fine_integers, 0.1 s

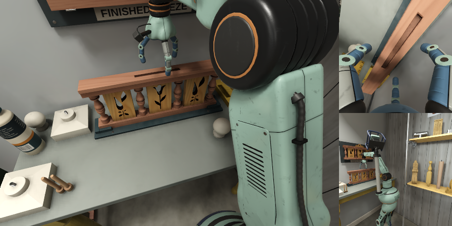R 537 68 254, -1 0 -100, 100 4 -1, 118, tips 0 -65 147, 59 35 146, -58 34 146. Base. Head -17 49. Camera 44 188 560, 63 -19 -75, -29 -96 0
53738,6815,25395,-21787,-22603,78,11793,0,-6548,14673,5864,3459,14650,-5817,3389,14631,0,0,0,-2903,8534

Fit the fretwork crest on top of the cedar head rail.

54101,1650,25590,-20594,-23965,106,11385,0,-6463,14683,5666,3319,14651,-5642,3266,14634,6,2,0,-2905,8526
